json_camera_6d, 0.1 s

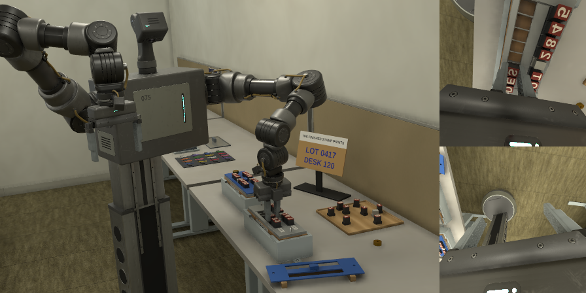R -258 12 1271, 6 96 26, -79 21 -58, 110. L 169 224 1630, 3 93 36, 95 -14 28, 18. Base. Camera 750, -6 -96 -26
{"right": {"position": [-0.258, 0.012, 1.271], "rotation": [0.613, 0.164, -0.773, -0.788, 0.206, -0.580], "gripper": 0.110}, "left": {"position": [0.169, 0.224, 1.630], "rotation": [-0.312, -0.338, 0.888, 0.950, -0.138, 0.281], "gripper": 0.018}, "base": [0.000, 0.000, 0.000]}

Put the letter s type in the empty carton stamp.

{"right": {"position": [-0.258, 0.012, 1.271], "rotation": [0.613, 0.164, -0.773, -0.788, 0.206, -0.580], "gripper": 0.110}, "left": {"position": [0.169, 0.229, 1.631], "rotation": [-0.312, -0.339, 0.888, 0.950, -0.138, 0.281], "gripper": 0.010}, "base": [0.000, 0.000, 0.000]}
